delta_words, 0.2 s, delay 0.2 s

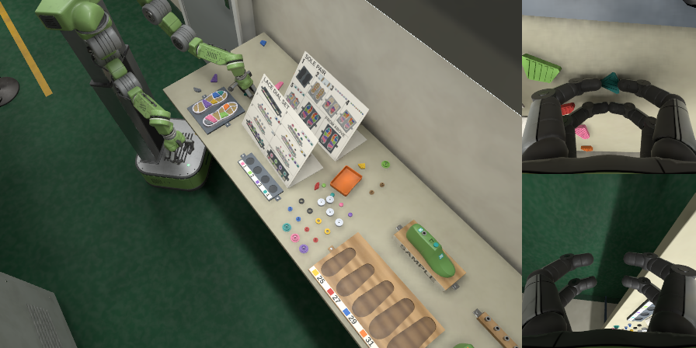R -475 1525 933, 15 98 -13, 63 0 77, 37, tips 18 -27 131, 18 26 131, -18 26 131, -18 -26 131. L -187 1585 1337, 16 98 12, -60 0 80, 20, tips 18 18 131, 18 -18 131, -18 -7 131, -18 7 131. Base. Camera 1593, -7 88 48, 100 8 0

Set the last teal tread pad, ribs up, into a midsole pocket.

R right 0 tipaway 0 close 1t500500500i500499500m500500500r500500500 L up 7 close 15t500497499i500504497m500504498r500496498
